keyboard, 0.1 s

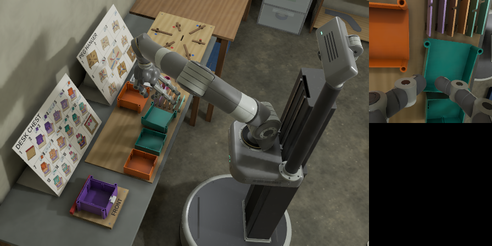R -21 1461 1353, 12 99 -4, 95 -13 -29, 11, tips 0 -18 176, 30 124 157, 0 16 178, -30 125 157. Base. Camera 1608, 7 77 63, 100 -9 0

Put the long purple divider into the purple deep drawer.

> d4 w16
